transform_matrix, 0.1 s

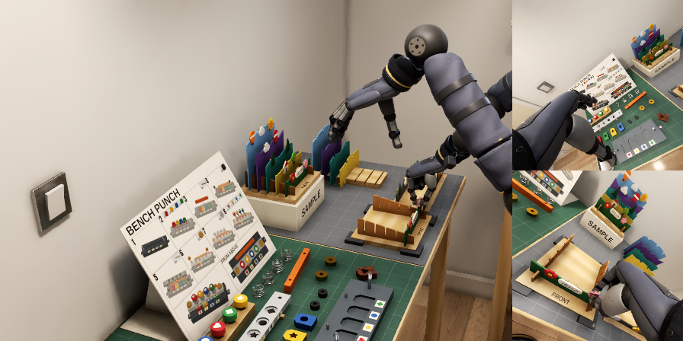R 392 20 80, 2 -1 -100, 100 -1 2, 0, tips 15 35 124, 16 55 126, 7 46 62, -10 43 56, -22 42 51. L 404 459 432, 0 0 -100, -100 0 0, 96, tips 15 12 123, 21 -106 124, 4 -106 125, -13 -107 122, -28 -104 102. Base. Camera 50 1599 929, 42 -80 -43, -89 -45 -4
right matrix: 0.012 1.000 0.019 0.392 1.000 -0.012 -0.010 0.020 -0.010 0.019 -1.000 0.080; gripper: 0.000; thumb: 0.015 0.035 0.124; index: 0.016 0.055 0.126; middle: 0.007 0.046 0.062; ring: -0.010 0.043 0.056; little: -0.022 0.042 0.051
left matrix: 0.000 -1.000 0.000 0.404 -1.000 0.000 -0.001 0.459 0.001 0.000 -1.000 0.432; gripper: 0.096; thumb: 0.015 0.012 0.123; index: 0.021 -0.106 0.124; middle: 0.004 -0.106 0.125; ring: -0.013 -0.107 0.122; little: -0.028 -0.104 0.102
base: 0.000 0.000 0.000

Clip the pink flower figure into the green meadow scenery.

right matrix: 0.008 1.000 0.028 0.392 1.000 -0.008 -0.007 0.020 -0.007 0.028 -1.000 0.079; thumb: 0.016 0.046 0.121; index: 0.018 0.041 0.121; middle: 0.007 0.045 0.063; ring: -0.010 0.042 0.056; little: -0.022 0.042 0.050
left matrix: 0.000 -1.000 0.000 0.404 -1.000 0.000 0.000 0.459 0.000 0.000 -1.000 0.432
